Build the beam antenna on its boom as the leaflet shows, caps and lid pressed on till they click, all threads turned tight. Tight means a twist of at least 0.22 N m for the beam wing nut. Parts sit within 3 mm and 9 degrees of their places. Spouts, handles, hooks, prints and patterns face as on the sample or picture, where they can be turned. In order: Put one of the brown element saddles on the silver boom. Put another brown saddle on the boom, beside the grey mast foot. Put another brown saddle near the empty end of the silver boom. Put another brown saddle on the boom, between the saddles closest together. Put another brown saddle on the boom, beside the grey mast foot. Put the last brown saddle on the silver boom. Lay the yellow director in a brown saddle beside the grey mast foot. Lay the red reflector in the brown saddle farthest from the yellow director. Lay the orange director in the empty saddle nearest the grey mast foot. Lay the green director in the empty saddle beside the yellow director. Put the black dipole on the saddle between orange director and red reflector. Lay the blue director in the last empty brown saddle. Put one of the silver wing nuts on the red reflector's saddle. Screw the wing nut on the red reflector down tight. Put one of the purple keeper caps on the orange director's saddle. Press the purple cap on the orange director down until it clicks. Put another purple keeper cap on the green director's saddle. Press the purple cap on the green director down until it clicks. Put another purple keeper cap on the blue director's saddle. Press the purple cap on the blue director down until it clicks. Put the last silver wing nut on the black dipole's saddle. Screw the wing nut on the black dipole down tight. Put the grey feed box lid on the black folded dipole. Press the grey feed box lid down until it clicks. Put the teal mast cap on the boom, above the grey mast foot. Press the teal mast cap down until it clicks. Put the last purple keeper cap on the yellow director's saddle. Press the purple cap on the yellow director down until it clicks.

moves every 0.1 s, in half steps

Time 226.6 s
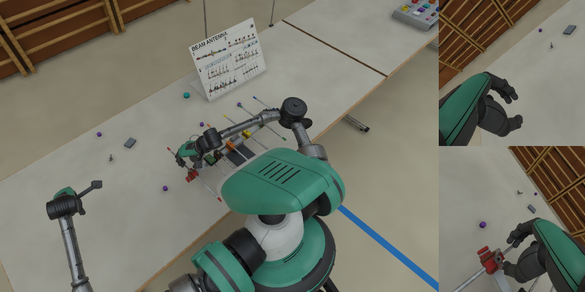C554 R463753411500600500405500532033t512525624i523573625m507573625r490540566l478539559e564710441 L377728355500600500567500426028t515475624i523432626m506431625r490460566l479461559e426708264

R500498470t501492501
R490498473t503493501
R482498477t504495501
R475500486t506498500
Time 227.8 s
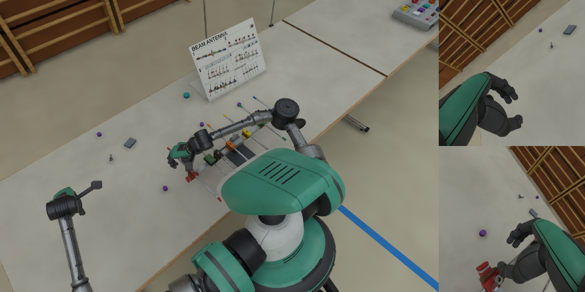C554 R455753411500600500405500532036t521523624i523573625m507573625r490540566l478539559e556710440 L377728355500600500567500426028t515475624i523432626m506431625r490460566l479461559e426708263

R524500520t494503500
R529500510t493499500
R532500500t494496500
R527500488t495494501
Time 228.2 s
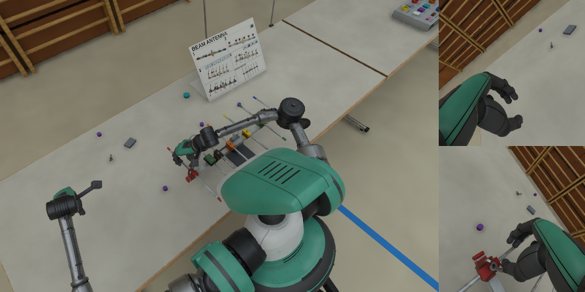C554 R460753413500600500405500532030t515528623i523573625m507573625r490540566l478539559e562710441 L377728355500600500567500426028t515475624i523432626m506431625r490460566l479461559e426708264

R521500480t497492501
R514500475t498492501
R504500472t500492501
R494500470t502493501
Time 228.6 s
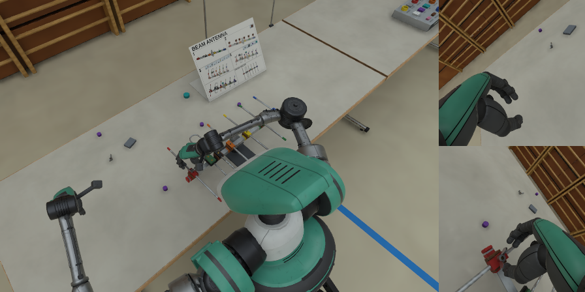C554 R463753409500600500405500532036t511523624i523573625m507573625r490540566l478539559e563710441 L377728355500600500567500426028t515475624i523432626m506431625r490460566l479461559e426708264

R484500473t503494501
R479498482t505496500
R473498490t506498500
R470498498t507501500
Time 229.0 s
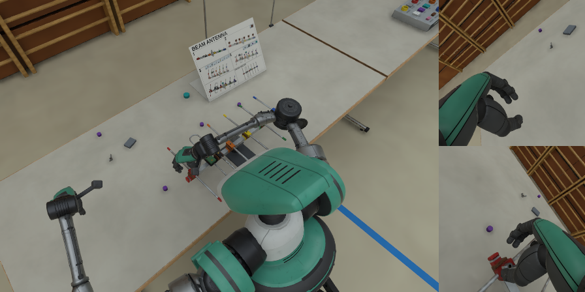C554 R459753405500600500405500532045t511514624i523573625m507573625r490540566l478539559e557710440 L377728355500600500567500426028t515475624i523432626m506431625r490460566l479461559e426708264

R471498508t507504500e482494495
R475498518t506508500
R484498527t504510500
R492498531t501511500
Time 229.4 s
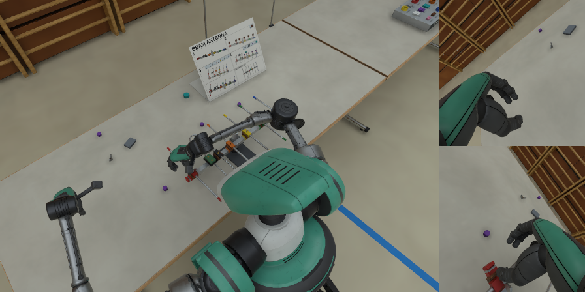C554 R455753407501600500405501532044t519514625i523573625m507573625r490540566l478539559e555710439 L377728355500600500567500426028t515475624i523432626m506431625r490460566l479461559e426708264

R502498532t499511499
R512498529t496509499
R522500522t495505499
R527500514t493501500
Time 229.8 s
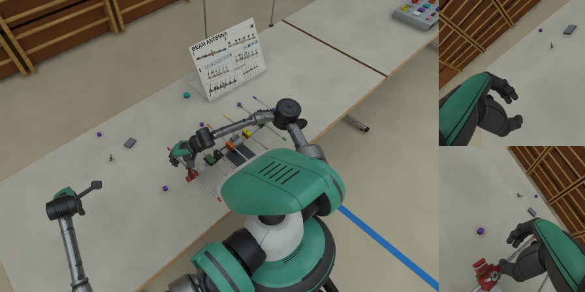C554 R457753412500600500405500532031t520527624i523573625m507573625r490540566l478539559e559710440 L377728355500600500567500426028t515475624i523432626m506431625r490460566l479461559e426708263

R528500504t493498500
R524502498t494495500
Rt496493501
R504500500t498491501
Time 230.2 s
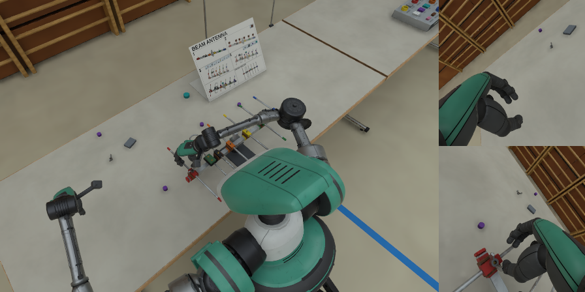C554 R461753413500600500405500532031t513527623i523573625m507573625r490540566l478539559e563711441 L377728355500600500567500426028t515475624i523432626m506431625r490460566l479461559e426708264

Rt499491501
Rt500492501
Rt501493501
hold
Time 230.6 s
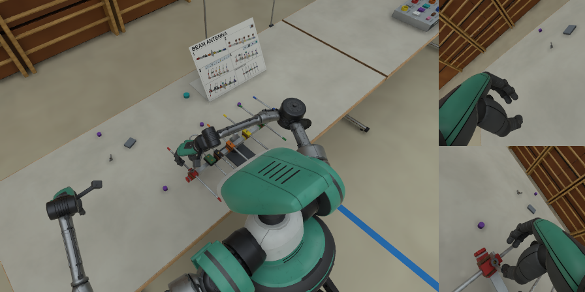C554 R461753413500600500405500532038t512520624i523573625m507573625r490540566l478539559e563711441 L377728355500600500567500426028t515475624i523432626m506431625r490460566l479461559e426708264

Rt503496500
R504498494
R511500483t504497500
R511498481t504498500
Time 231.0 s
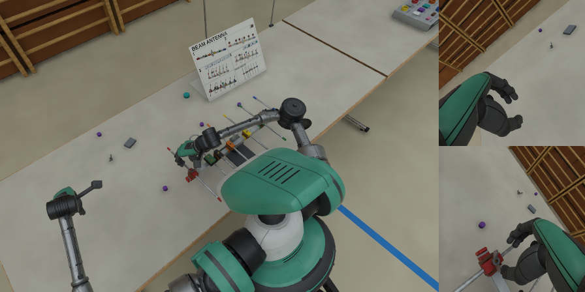C554 R462753412500600500405500532040t513518624i523573625m507573625r490540566l478539559e563711441 L377728355500600500567500426028t515475624i523432626m506431625r490460566l479461559e426708264

R507498489
Rt503499500
hold
hold
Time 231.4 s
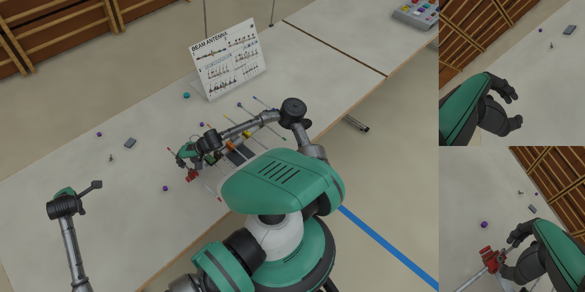C554 R463753411500600500405500532039t515519624i523573625m507573625r490540566l478539559e563711441 L377728355500600500567500426028t515475624i523432626m506431625r490460566l479461559e426708264

R501500490t502500501
R503500484e496492498
R498498480
R494498480
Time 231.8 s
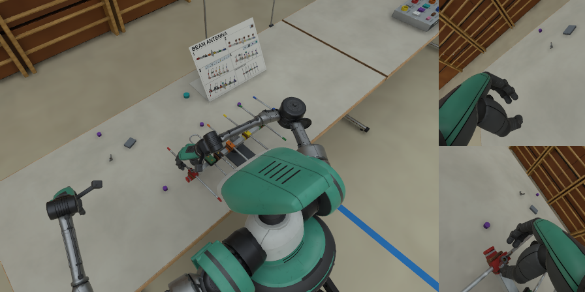C554 R463753408500600500405500532038t514520625i523573625m507573625r490540566l478539559e562710441 L377728355500600500567500426028t515475624i523432626m506431625r490460566l479461559e426708264

R491500483
R487500485t504500500
R485500489
R483500493t505503499
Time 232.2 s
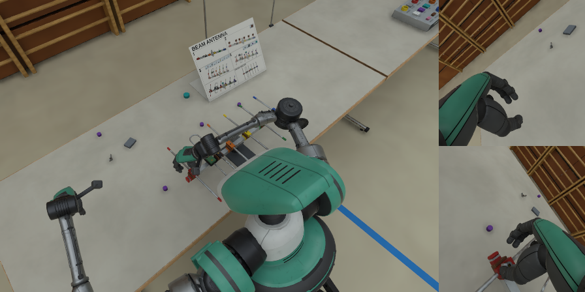C554 R460753405500600500405500532042t514516625i523573625m507573625r490540566l478539559e559710440 L377728355500600500567500426028t515475624i523432626m506431625r490460566l479461559e426708264

R482500499
R480498504t504505499
R481498510t503506499
R483498513t502508499
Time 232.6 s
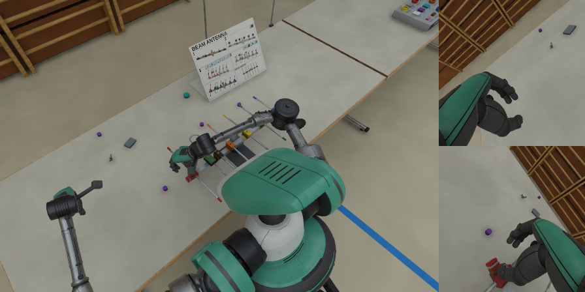C554 R457753406500600500405501531043t518515624i523573625m507573625r490540566l478539559e556710439 L377728355500600500567500426028t515475624i523432626m506431625r490460566l479461559e426708264

R487498517t500509499
R492500521500502500500t499510499
R496500524500516500500t497511499
R500498526500532500500t496512499
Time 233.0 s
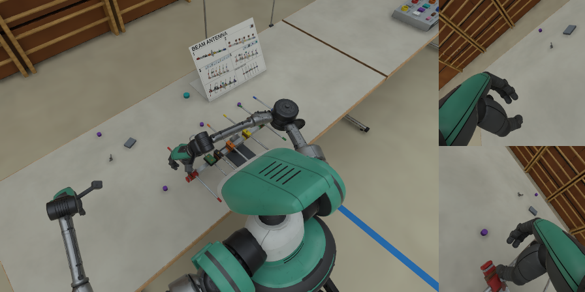C554 R456753409501600499408501539042t521516625i523573625m507573625r490540566l478539559e555710439 L377728355500600500567500426028t515475624i523432626m506431625r490460566l479461559e426708263

R502500526502540500500t494512499e490488497
R504500526502542500500t493513498e488486495
R506500528502542500500t492514498e488490495
R508500527502542500500t491515498
